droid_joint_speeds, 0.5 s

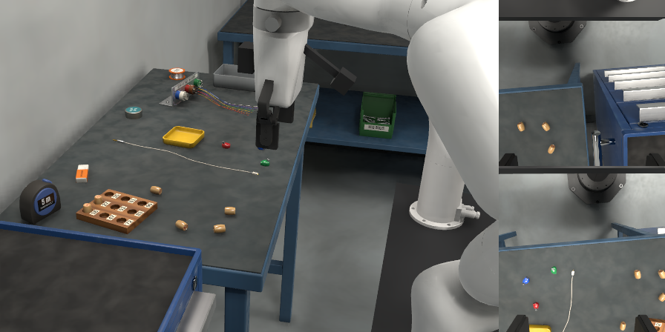R joints 59 -16 -20 99 -6 95 -141, 384 -113 283, 0 0 -100, 0 100 0, 77. L joints 55 -32 -19 114 -10 96 -142, 340 193 269, 0 0 -100, 0 100 0, 89. Camera 152 1022 645, 23 -86 -46, -96 -28 3

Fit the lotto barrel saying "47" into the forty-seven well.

[-0.08, 0.56, -0.11, -0.24, 0.16, -0.35, -0.14, 0.27, 0.00, 0.00, 0.00, 0.00, 0.00, 0.00, 0.00, 0.00]
